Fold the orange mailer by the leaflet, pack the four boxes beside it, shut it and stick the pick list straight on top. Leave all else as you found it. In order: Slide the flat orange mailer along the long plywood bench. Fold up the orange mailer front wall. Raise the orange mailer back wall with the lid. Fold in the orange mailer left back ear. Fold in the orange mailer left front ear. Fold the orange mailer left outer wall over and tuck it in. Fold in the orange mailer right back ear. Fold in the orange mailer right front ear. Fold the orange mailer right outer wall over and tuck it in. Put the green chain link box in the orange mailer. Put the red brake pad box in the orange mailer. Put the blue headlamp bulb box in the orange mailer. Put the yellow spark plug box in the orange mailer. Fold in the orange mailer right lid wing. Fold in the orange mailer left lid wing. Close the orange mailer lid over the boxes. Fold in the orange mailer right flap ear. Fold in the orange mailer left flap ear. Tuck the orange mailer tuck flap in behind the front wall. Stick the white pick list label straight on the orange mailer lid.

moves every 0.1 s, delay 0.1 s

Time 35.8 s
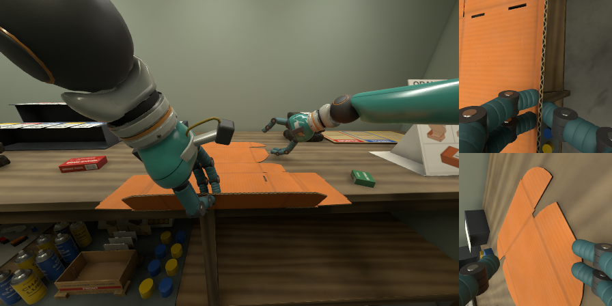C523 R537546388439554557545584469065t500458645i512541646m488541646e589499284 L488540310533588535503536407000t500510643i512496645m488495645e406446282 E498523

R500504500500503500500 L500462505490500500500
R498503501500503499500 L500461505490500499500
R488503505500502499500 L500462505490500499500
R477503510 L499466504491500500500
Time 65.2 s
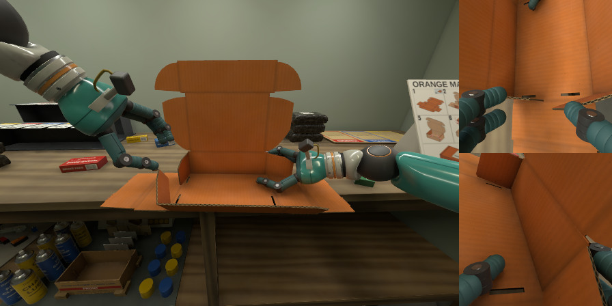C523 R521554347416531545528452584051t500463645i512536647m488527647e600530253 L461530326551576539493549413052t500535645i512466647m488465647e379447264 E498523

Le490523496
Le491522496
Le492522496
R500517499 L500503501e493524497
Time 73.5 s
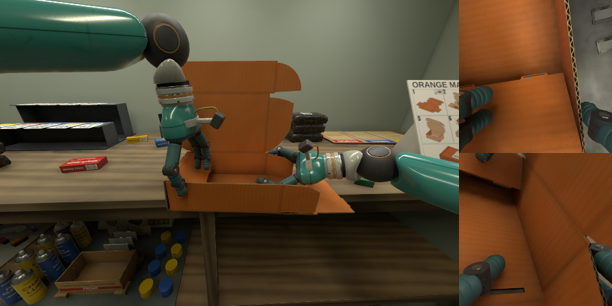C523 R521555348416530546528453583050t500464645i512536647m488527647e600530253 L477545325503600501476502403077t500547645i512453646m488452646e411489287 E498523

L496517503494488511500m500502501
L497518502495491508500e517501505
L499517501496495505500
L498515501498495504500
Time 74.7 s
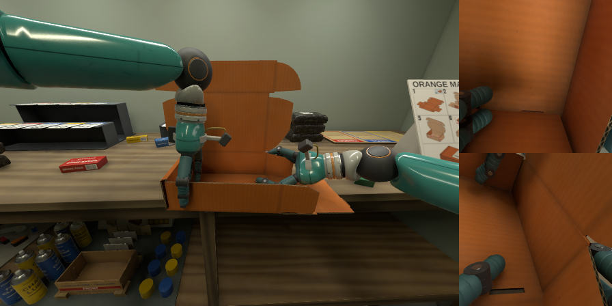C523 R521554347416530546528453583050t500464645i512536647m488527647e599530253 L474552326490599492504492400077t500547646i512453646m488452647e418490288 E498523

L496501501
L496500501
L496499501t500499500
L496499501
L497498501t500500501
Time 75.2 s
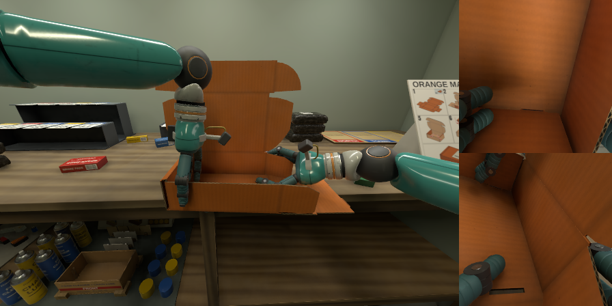C523 R521554347416530546528453583050t500464645i512536647m488527647e599530253 L474552326490599492504492400077t500548645i512453646m488453647e418490288 E498523

L496498501t500500501m500503499
L496498502
hold
Lm500501500
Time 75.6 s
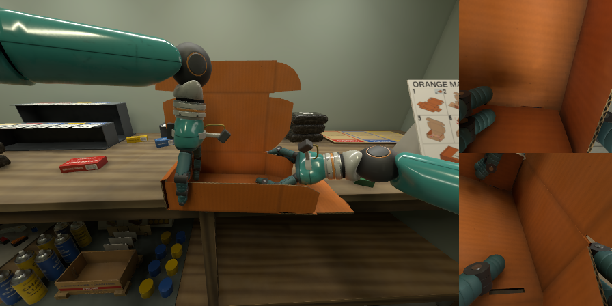C523 R521554347416530546528453583050t500464645i512536647m488527647e600530253 L474551326490599492504492400077t500548646i512453646m488455647e418489289 E498523

L497501501
Lm500499500
hold
L496501502
L495500502m500499500
L494500502
L494499502m500498500
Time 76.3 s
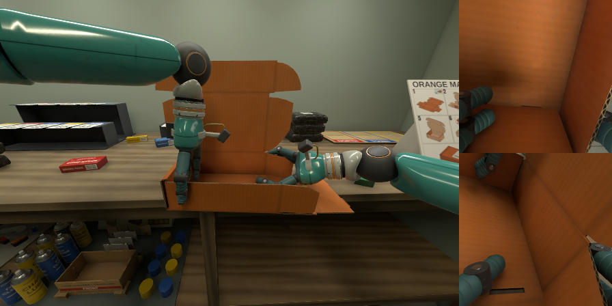C523 R521554347416530546528453583050t500464645i512536647m488527647e599530253 L473550326490599492504492400077t500548646i512453646m488455647e417489288 E498523

hold
L495499502m500498500
L495499502m500498500
L494499502m500498500
L495499502
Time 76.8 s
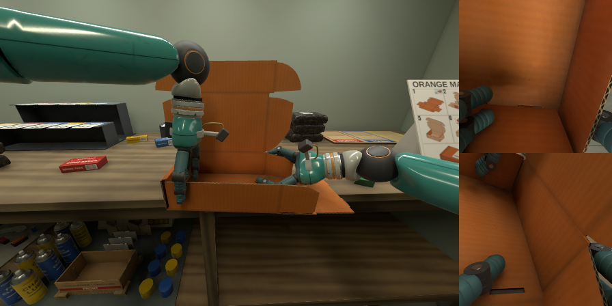C523 R521554347416530546528453583050t500464645i512536647m488527647e599530253 L473550325490599492504492400077t500548646i512453646m488454647e417489288 E498523

Lm500498499
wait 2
L495501502m500498500
L495503502
L495506502m500498500
L495508502
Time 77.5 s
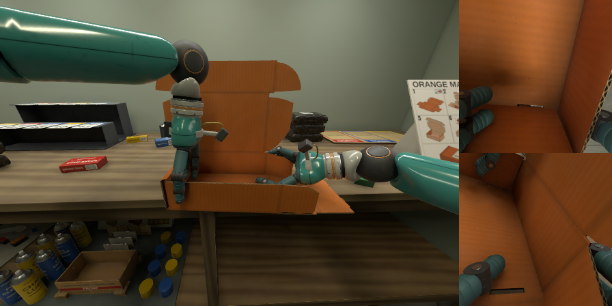C523 R521554347416530546528453583050t500464645i512536647m488527647e599530253 L472550325490599492503492400077t500548646i512453646m488453646e417489288 E498523

L494509502
L494510502
L494509502
Lm500497500
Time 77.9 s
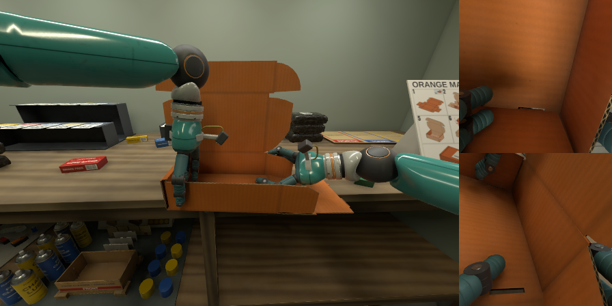C523 R521555348416530546528453583050t500464645i512536647m488527647e599530253 L472552326490599493503493400077t500548646i512453646m488453646e417490288 E498523

hold
hold
L501502502499499500500m500498501
L504503501499498500500
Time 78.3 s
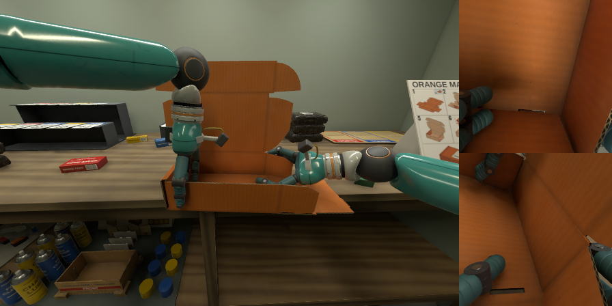C523 R521554348416530546528453583050t500464645i512536647m488527647e599530253 L473552326489599493503493400078t500548646i512453646m488453646e417490288 E498523

L506503501
L508502501
L507501501499499499500m500501500
Lt500500499
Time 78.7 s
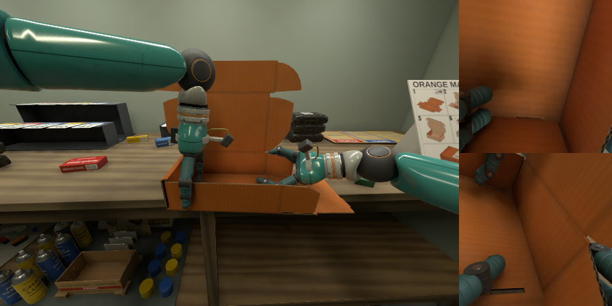C523 R521554347416530546528453583050t500464645i512536647m488527647e600530253 L476553326490599492505492400078t500548646i512453646m488451647e420491289 E498523

Lm500502499
hold
Lm500501500
hold
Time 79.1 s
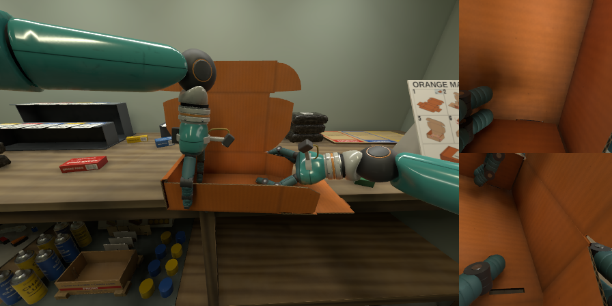C523 R521554347416530546528453583050t500464645i512536647m488527647e600530253 L476553325490599492505492400078t500549645i512453646m488453646e420491289 E498523

L500496502502503499500
L501488502506508498500t500499501
L501482501509511497500
L501481501511511496500
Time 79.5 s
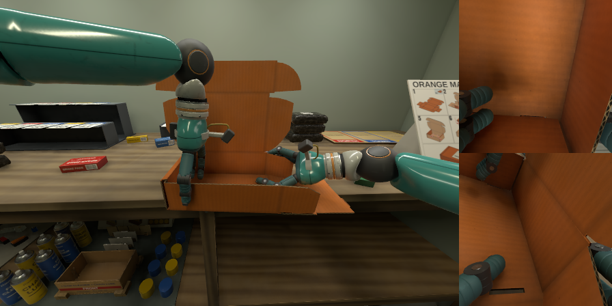C523 R521554347416530546528453583050t500464645i512536647m488527647e600530253 L476549326492600499497499400079t500549645i512453646m488453647e417490288 E498523

L499483500514508495500
L497486499516503496500t500497500
L496489498516499496500
L495489499516497495500t500496500
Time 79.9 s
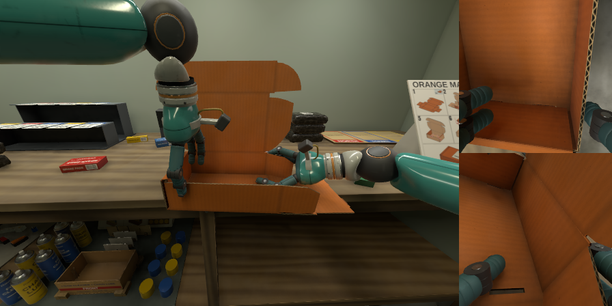C523 R521554347416530546528453583050t500464645i512536647m488527647e600530253 L475541325500597524490524404080t500550646i512453646m488453647e405487285 E498523

L493491500512494496500
L490495501504489496500t500495500
L490501503497487497500e495499497
L492507504492490498500
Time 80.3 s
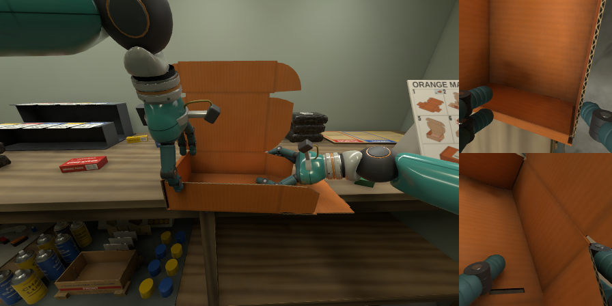C523 R521555348416530546528453583050t500464645i512536647m488527647e600530253 L472539325501594533505533406078t500549646i512453646m488453647e400487282 E498523

L496512504492495499500
R502517499 L498515503t500496500
L500512502498500500500
hold
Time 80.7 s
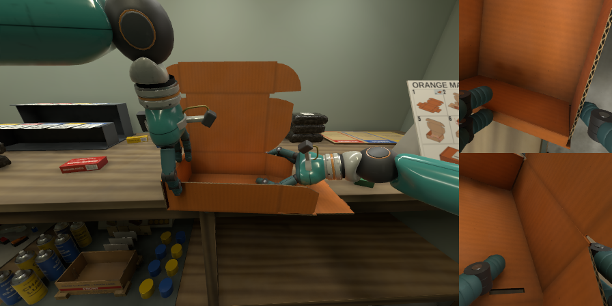C523 R521555348416530546528453583050t500464645i512536647m488527647e599531253 L471542325501596527510527404077t500548646i512453646m488453646e401488282 E498523

hold
hold
R502517500 L499507502
L500499503498501500500t500500499i500508500m500509501
L501481504498504500500t500501500i500512500m500513501
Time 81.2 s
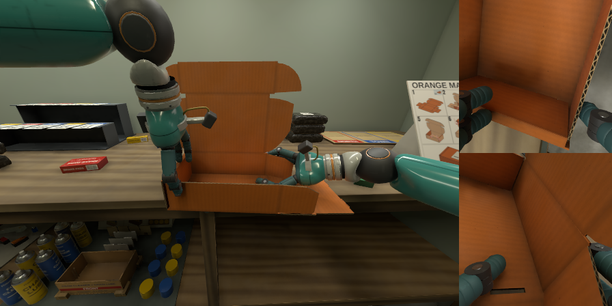C523 R521555348416530546529453583050t500464645i512536647m488527647e599531253 L471542325501596527509527404077t500547645i512454646m488452646e401488283 E498523

L503471506500508500500i500512500
L506480507501514500500i500512500m500512500
L507495507501518500500i500512500m500512500
L508499509501519500500i500512500m500512500
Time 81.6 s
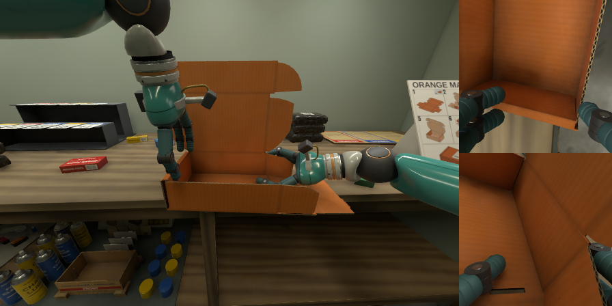C523 R521555347416530545528453583050t500464645i512535647m488527647e599531253 L472534327505596528494528404063t500548645i512468647m488467647e400484283 E498523

L508500509501518501500t500494500i500502499m500503499
L508501508502519501500t500481498i500508497m500508497
L508501508502519500500t500494500i500504500m500504500
L507501508501518500500t500492500i500503501
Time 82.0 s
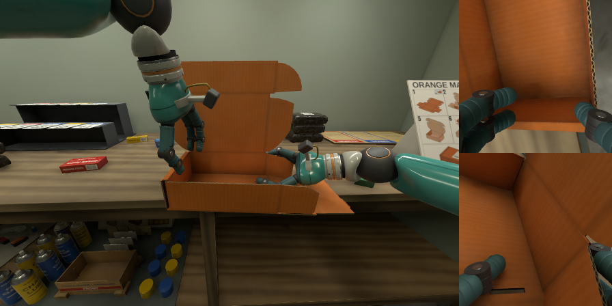C523 R521555347416530545528453584050t500464645i512535647m488527647e599531253 L476533330512595528467531411043t500537645i512478645m488477645e401483283 E498523

L508501508502518500500t500489501
L508501509502519500500e501497502
L508501508502519500500t500492500m500501500
L507500509502518500500t500491497i500508498m500509498
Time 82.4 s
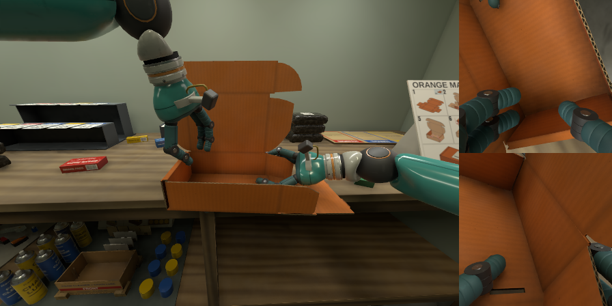C523 R521555347416530545528453584050t500464645i512535647m488527647e600530253 L480533333520594527443533424031t500527646i512479646m488478647e402482284 E498523

L508500509502518500500t500497500i500500501m500501500
L508501508501519501500t500494499i500503499m500504499
L508501508501519501500t500501501i500497501m500496501
L508501509502519500500t500501501
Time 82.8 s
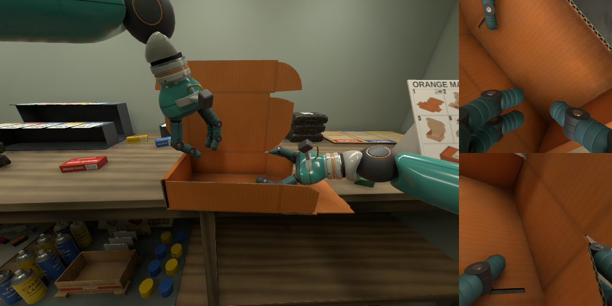C523 R521554347416530545528453584050t500464645i512535647m488527647e600530253 L483532336526594522424534444021t500520645i512482646m488482646e404482285 E498523

L507502509502519500500i500497501
L507505508502518500500
L507511507502518500500
L505520506502518500500
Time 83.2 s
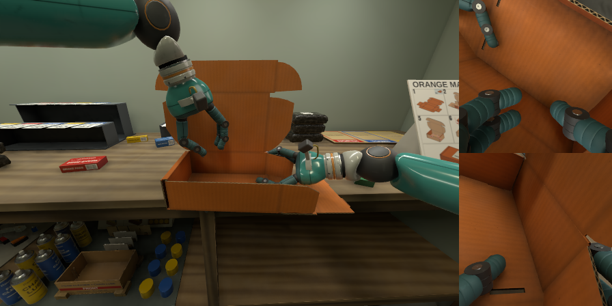C523 R521554347416530545528453584050t500464645i512535647m488527647e600530253 L487533339532593518412536469026t500522646i512479647m488479647e407484286 E498523

L503527504501516500500
L501532503501513501500
L500535502501511501500
L500535501501510500500
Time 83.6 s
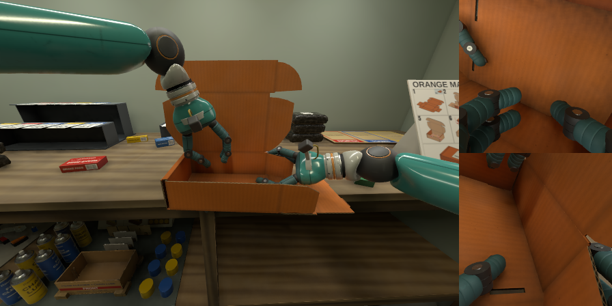C523 R521554347416530545528453584050t500464645i512535647m488527647e600530253 L488545340535593512407536490026t500522646i512479647m488479647e410491286 E498523

L500528501501509500500
L500514501
hold
L500502501
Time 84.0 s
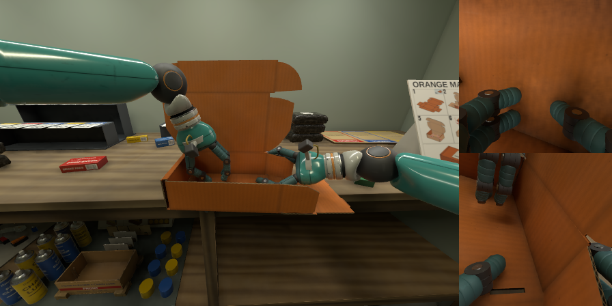C523 R521554347416530545528453584050t500464645i512535647m488527647e600530253 L488554340536593510407536500026t500522646i512479647m488479647e411495285 E498523

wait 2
L500503501t500501500
L500505501
L500507501
L501510501
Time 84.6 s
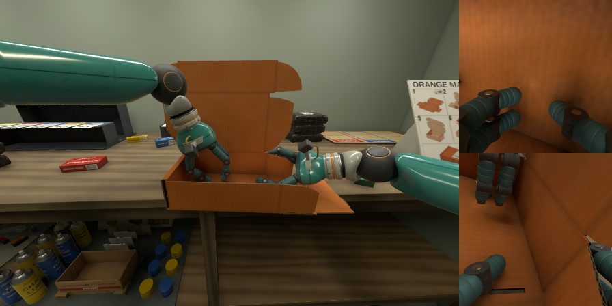C523 R521555348416530546528453583050t500464645i512535647m488527647e600530253 L488554340536593510407536500024t500520644i512479647m488479647e411495285 E498523

L501512501t500504501
L502513501t500505502
L503513501t500507503
L503514501t500508504
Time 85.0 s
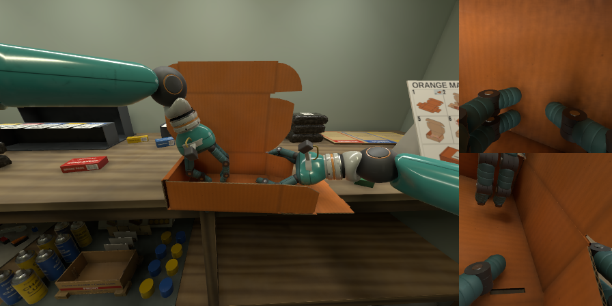C523 R521555348416530546528453583050t500464645i512535647m488527647e600531253 L487555340535593510406535499021t500517642i512479647m488479647e411495285 E498523

Lt500510505
Lt500511505
Lt500513506
L504514501t500514506
Lt500515506
R501502503500500500500 Lt500516506
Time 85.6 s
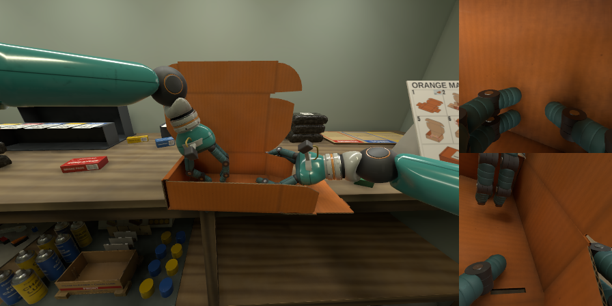C523 R521555348416530546529453583049t500465645i512535647m488527647e600531253 L487555341535593510406535499021t500517643i512479647m488479647e411495286 E498523

R503500503501500498500 Lt500517506
R506498503502501496500i500501500 Lt500518507
R512497505499501493500i500502500 Lt500519507
R517497508496500491500i500503500 L503514501t500519506
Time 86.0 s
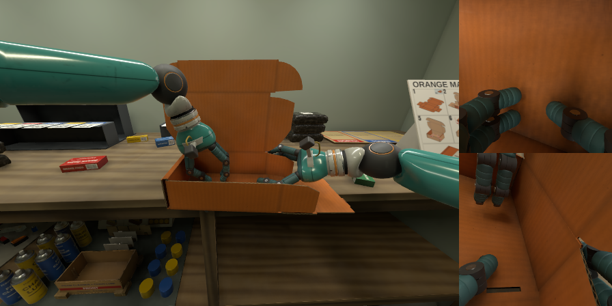C523 R523553348418534546526452584060t500454646i512535647m488526647e603527254 L487554340535593510406535499023t500519645i512479647m488479647e411495286 E498523

R517498509494500488500i500501500 Lt500519505
R514500506493500485500 Lt500519504
R511501504493500486500
hold
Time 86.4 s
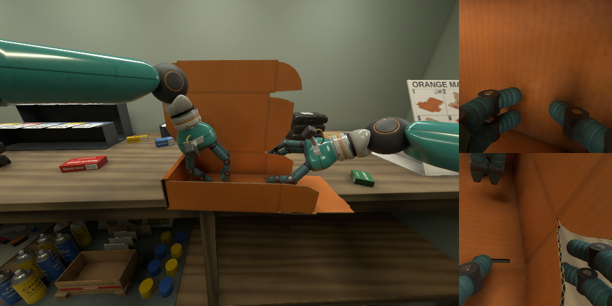C523 R530552350426553542517455588063t500451646i512536647m488526647e608516260 L488554340535593510406535499025t500521645i512479647m488479647e411495286 E498523

R502503502
hold
R500501502 Lt500517504
R502501503498500498500 Lt500516504
R505502505495499495500
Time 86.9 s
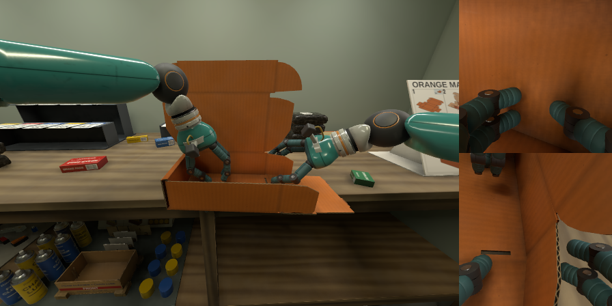C523 R531552350427555541517456588063t500451646i512536647m488526647e608514261 L488554340535593510406535499025t500522645i512479647m488479647e411495286 E498523

R508503504493499491500 Lt500516503
R508502502492499486500
R508501500492499484500
R508501499492500484500 Lt500516504
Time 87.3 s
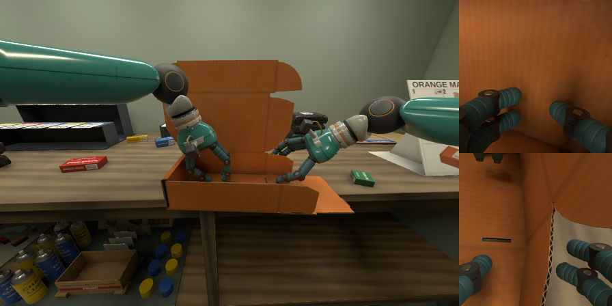C523 R534552350437570534509463593063t500451646i512536647m488526647e608506267 L488554340535593510406535499025t500521645i512479647m488479647e411495285 E498523

R508502498492500484500 Lt500515504
R508501498492499484500
R506501500493499488500
R503502501497500494500
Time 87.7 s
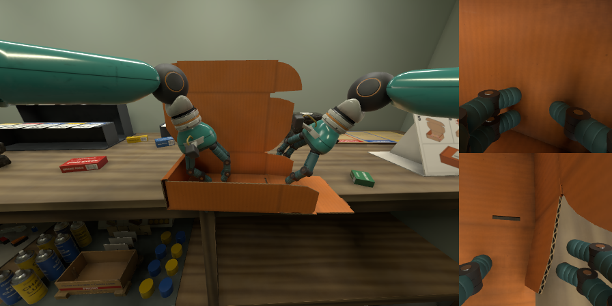C523 R538552349455586525501473596063t500451646i512536647m488526647e606499273 L488554340535593510406535499025t500521644i512479647m488479647e411495285 E498523

hold
hold
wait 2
Lt500515505
R499503502499500500500
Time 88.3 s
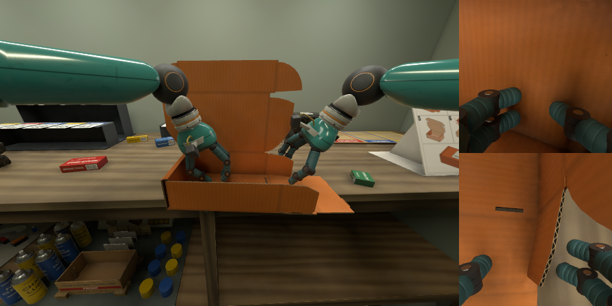C523 R539552348458587524501474597063t500451646i512536647m488526647e605499274 L488554340535593510406535499025t500521644i512479647m488479647e411495285 E498523

hold
R500503503
Lt500515504
hold
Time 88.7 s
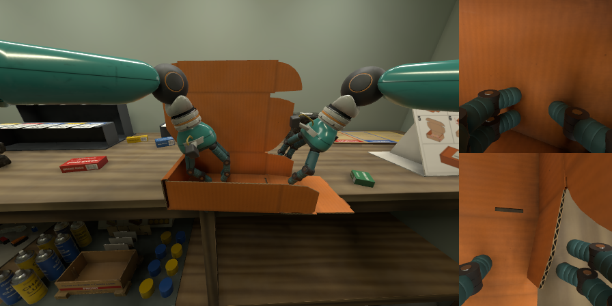C523 R538552349458588523501475597063t500451646i512536647m488526647e605499274 L488554340535593510406535499024t500521645i512479647m488479647e411495285 E498523

R500501499t500505500i500498500m500508500
R498498485497503502500t500513500
R495495472493507504500
R489495469490510505500t500504499i500495499m500498499
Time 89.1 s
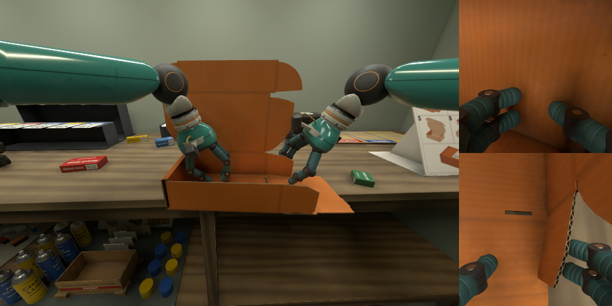C523 R537551342456587522506479598056t500461646i512535647m488533647e608499271 L488554340535593510406535499024t500520644i512479647m488479647e411495285 E498523

R482496473488512505500t500510498i500487498m500481497
R471496480489512504500t500514497i500482497m500478496
R463496487493511502500t500501500i500502500m500507501e486501512
R460497499499509498500
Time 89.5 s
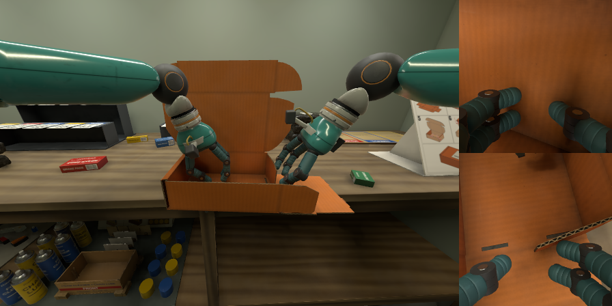C523 R525549332455587518525493597033t500471644i512525645m488519644e607500272 L488554340535593510406535499024t500521644i512479647m488479647e411495285 E498523

R463498511505506495500i500512501
R471500518509502493500t500497501i500509501
R481502520509500492500
R490502514506500495500 Lt500515505
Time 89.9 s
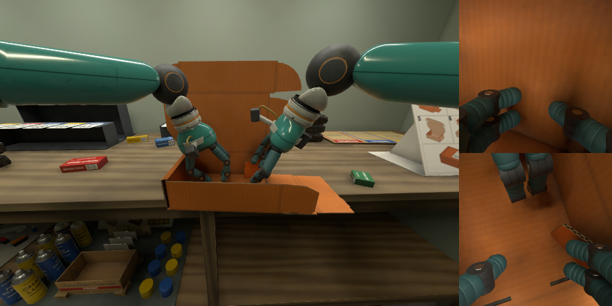C523 R514548337463589528529482594053t500465645i512536647m488534647e598500279 L488554340535593510406535499024t500521644i512479647m488479647e412495285 E498523

hold
Ri500501500
R503500500499499501500
R513494491494500505500i500499500
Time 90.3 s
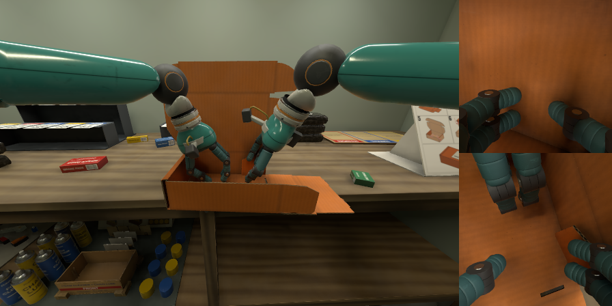C523 R512548339465589531528478594054t500464646i512537647m488534647e595500281 L488554340535593510406535499024t500520645i512479647m488479647e411495285 E498523

R523486482489500509500
R524477479494494509500i500499500
R520471479503489507500i500498500 Lt500516504
R517475480508487504500
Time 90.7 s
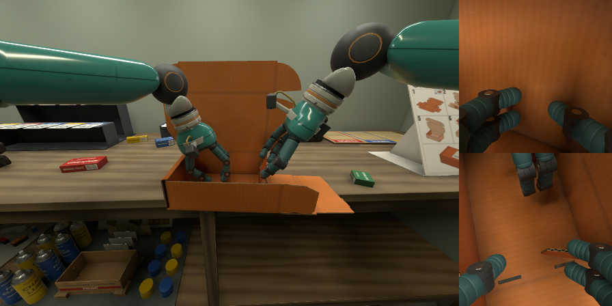C523 R521538329453585523522487597054t500464646i512536647m488534647e608496273 L487554340535593510406535499024t500520645i512479647m488479647e411495285 E498523

R516482480510486503500
R517489479511485503500
R518494478511485503500e529489469
R518498478511486503500
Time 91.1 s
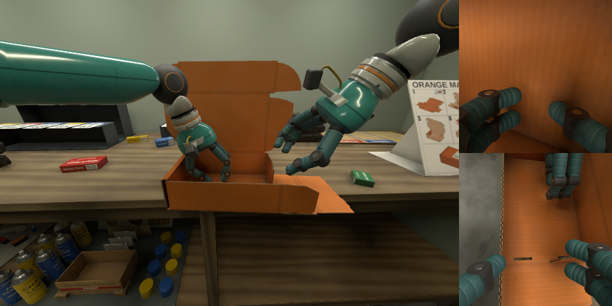C523 R528532319445579525502471596053t500464646i512535647m488534647e620492261 L488554340535593510406535499024t500521645i512479647m488479647e411495285 E498523

R516502479511486503500
R510517487509488503500
R504531498507491503500
R503534511504494502500
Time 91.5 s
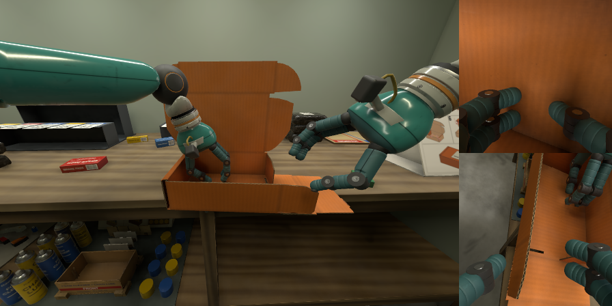C523 R532538313437573526487457589053t500464646i512535647m488534647e626493250 L488554340535593510406535499024t500521645i512479647m488479647e411495285 E498523

R504528522502497500500
R503515533503501497500
R497505539504504495500
R484499537504507493500
